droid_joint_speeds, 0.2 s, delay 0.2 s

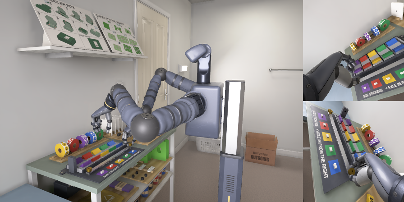R joints 116 2 -134 109 -132 33 -81, 468 72 35, 0 0 -100, 78 63 0, 14, tips 11 33 124, 24 63 125, 6 61 124, -10 40 59, -21 39 54. L joints 68 78 -53 125 69 -79 45, 479 330 193, 0 0 -100, -100 0 0, 38, tips 15 -20 124, 24 -73 125, 6 -73 125, -10 -40 66, -22 -39 59. Torso joints 681. Base. Camera -113 1124 492, 38 -91 -16, -92 -38 0

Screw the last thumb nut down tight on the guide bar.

[0.00, -0.01, 0.00, 0.00, 0.00, 0.03, 0.03, 1.00, 0.005, -0.002, 0.000, 0.000, 0.000, 0.000, 0.000, 0.000, 0.000, 0.000, 0.000, 0.000, 0.000, 0.000, 0.000, 0.00, 0.00, 0.00, 0.00, 0.00, 0.00, 0.00, 0.60, 0.000, 0.000, 0.000, 0.000, 0.000, 0.000, 0.000, 0.000, 0.000, 0.000, 0.000, 0.000, 0.000, 0.000, 0.000, 0.000, 0.000, 0.000, 0.00]
